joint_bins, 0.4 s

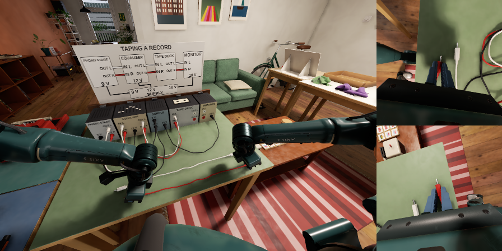R joints 89 62 -111 120 -115 92 -31, 374 -341 15, 3 -41 -91, -100 -6 0, 11. L joints 93 21 -115 114 -96 92 2, 348 133 15, 1 42 -91, 100 -4 0, 11. Torso joints 339. Base. Camera 113 -19 479, 77 -17 -62, -22 -98 0

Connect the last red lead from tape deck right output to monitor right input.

151 119 145 129 147 145 92 1 151 125 147 125 145 143 91 0 128 128 128 128
